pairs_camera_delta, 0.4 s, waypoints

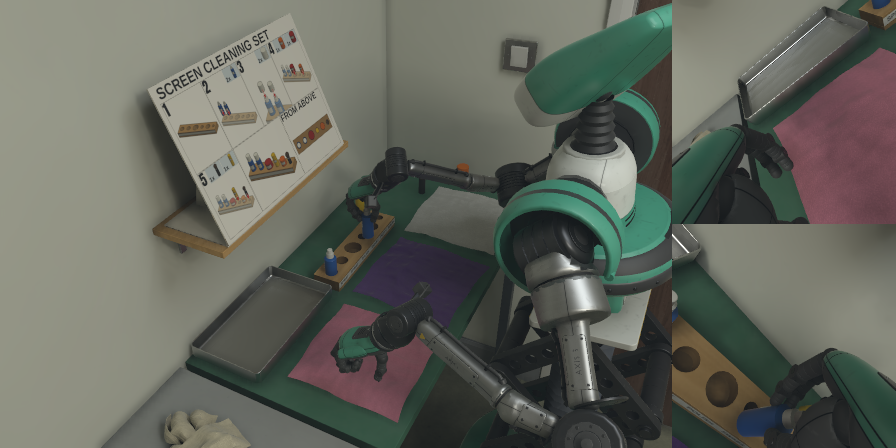R 76 -20 1622, 19 66 73, -86 -24 44, 21, tips 15 28 124, 24 62 125, 6 66 125, -10 43 56, -22 42 51. L 52 282 1237, 7 81 58, 87 24 -43, 47, tips 15 -16 124, 24 -77 125, 7 -78 125, -10 -40 66, -22 -39 60. Base. Camera 1029, -5 -82 -57

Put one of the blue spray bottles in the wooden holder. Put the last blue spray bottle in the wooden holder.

R: position x=-43 y=+31 z=-33 rotation rx=+0.0 ry=-0.2 rz=+0.1 grip=-15 thumb thumb_x=+1 thumb_y=+21 thumb_z=-7 index index_x=-2 index_y=-9 index_z=-3 middle middle_x=+0 middle_y=-10 middle_z=-4 ring ring_x=+0 ring_y=-1 ring_z=+0 little little_x=+0 little_y=+0 little_z=+0 | L: position x=+0 y=+0 z=+0 thumb thumb_x=+0 thumb_y=+0 thumb_z=+0 index index_x=+0 index_y=-1 index_z=+0 middle middle_x=+0 middle_y=+0 middle_z=+0 ring ring_x=+0 ring_y=+0 ring_z=+0 little little_x=+0 little_y=+0 little_z=-1 | base forward=+0 left=+0 turn_left=+0.0
